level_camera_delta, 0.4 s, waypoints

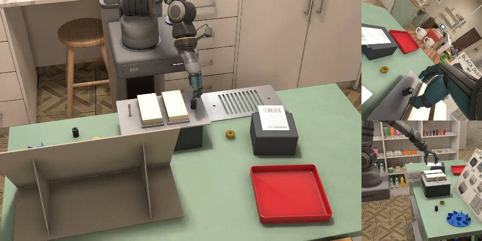R 34 808 1124, 0 100 0, 20 0 -98, 47, tips 12 10 104, 20 69 105, 6 70 105. Base. Camera 1748, 0 64 77, 100 0 0

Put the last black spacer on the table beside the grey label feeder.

R498516498500500500487t500509500i500492500m500492500 B500500500
